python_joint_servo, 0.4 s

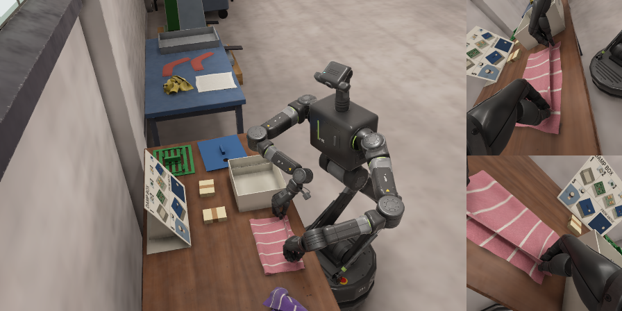R joints 86 -2 -100 97 49 -99 120, 418 91 29, -1 1 -100, 95 -32 -1, 0, tips 13 41 126, 20 52 126, 4 51 127, -12 47 122, -27 49 110. L joints 71 56 -72 74 114 -73 -75, 505 316 30, 0 0 -100, -10 99 0, 0, tips 13 -39 125, 17 -51 125, 4 -51 126, -13 -47 122, -28 -49 109. Torso joints 265. Base. Camera 1220 1210 1356, -38 -72 -58, -86 51 -7
right.servo_j([1.503, -0.040, -1.754, 1.698, 0.859, -1.728, 2.086])
right.gripper.move(0.000)
right.move_thumb(0.013, 0.041, 0.126)
right.move_index(0.020, 0.052, 0.126)
right.move_middle(0.004, 0.051, 0.127)
right.move_ring(-0.012, 0.047, 0.122)
right.move_little(-0.027, 0.049, 0.110)
left.servo_j([1.242, 0.983, -1.256, 1.293, 1.991, -1.282, -1.303])
left.gripper.move(0.000)
left.move_thumb(0.013, -0.039, 0.125)
left.move_index(0.017, -0.051, 0.125)
left.move_middle(0.004, -0.051, 0.126)
left.move_ring(-0.013, -0.047, 0.122)
left.move_little(-0.028, -0.049, 0.109)
torso.move(0.265)
base.move(0.000, 0.000, 0.000)

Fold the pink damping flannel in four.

right.servo_j([1.492, -0.040, -1.753, 1.700, 0.849, -1.731, 2.087])
right.move_thumb(0.017, 0.068, 0.116)
right.move_index(0.019, 0.036, 0.120)
right.move_middle(0.005, 0.042, 0.123)
right.move_little(-0.027, 0.050, 0.110)
left.servo_j([1.237, 0.987, -1.259, 1.301, 1.985, -1.277, -1.301])
left.move_thumb(0.018, -0.062, 0.115)
left.move_index(0.019, -0.037, 0.120)
left.move_middle(0.004, -0.044, 0.123)
left.move_ring(-0.013, -0.048, 0.122)
